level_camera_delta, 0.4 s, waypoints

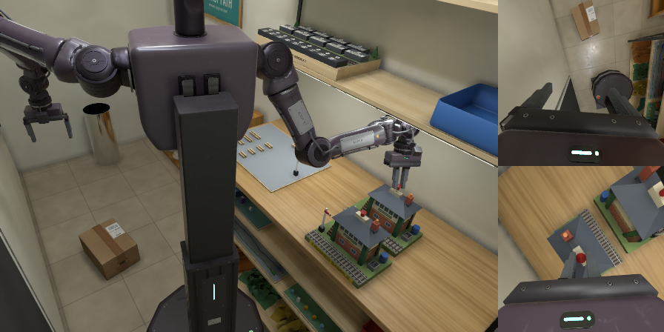R 568 747 942, 4 94 -34, -99 0 -11, 18. L -687 698 1084, 0 100 0, 95 0 31, 110. Base. Camera 941, 3 59 81, 100 -5 0

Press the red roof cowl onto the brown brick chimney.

R500506500500500501482 L500500500 B500500500
